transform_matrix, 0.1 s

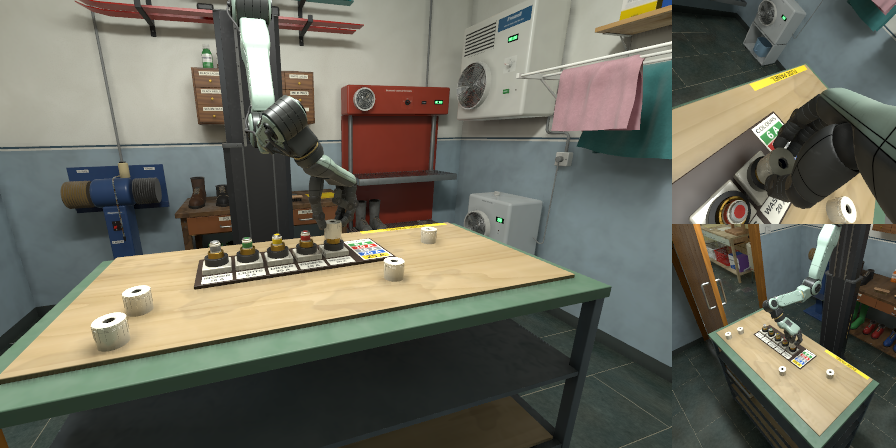R 532 106 101, 0 0 -100, -31 95 0, 34, tips 20 29 148, 31 81 150, 8 83 149, -13 52 67. Base. Camera 1236 -121 300, -91 31 -27, 32 95 -2
matrix: -0.952 -0.306 -0.001 0.532 -0.306 0.952 -0.003 0.106 0.002 -0.003 -1.000 0.101; gripper: 0.034; thumb: 0.020 0.029 0.148; index: 0.031 0.081 0.150; middle: 0.008 0.083 0.149; ring: -0.013 0.052 0.067
base: 0.000 0.000 0.000

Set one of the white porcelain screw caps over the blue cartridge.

matrix: -0.952 -0.305 0.002 0.532 -0.305 0.952 -0.004 0.106 -0.001 -0.004 -1.000 0.097; gripper: 0.019; thumb: 0.021 0.046 0.145; index: 0.030 0.074 0.148; middle: 0.008 0.075 0.147; ring: -0.013 0.051 0.067
